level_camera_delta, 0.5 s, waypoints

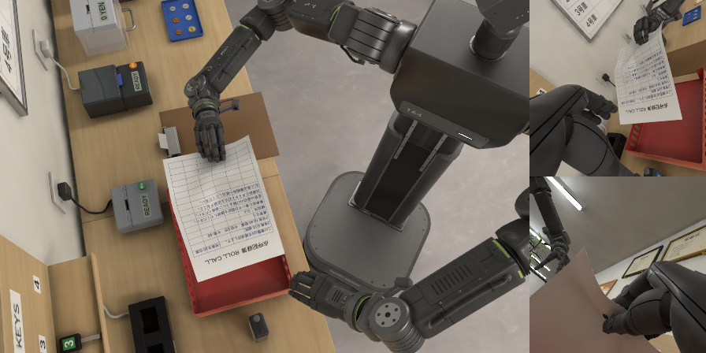R -82 1026 512, 20 34 -92, 7 -94 -33, 0, tips 12 33 106, 18 43 106, 4 43 106, -11 39 103, -24 40 92. L 124 956 195, -11 98 13, 84 17 -52, 81, tips 13 11 103, 18 -89 104, 4 -89 105, -11 -90 102, -24 -88 86. Camera 1313, 2 91 41, 100 -2 0

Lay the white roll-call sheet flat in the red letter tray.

R500703499551505510500t502508497i499495498m500498499r500501500l501500500 L500500500500500500500t500500500i500500500m500500500
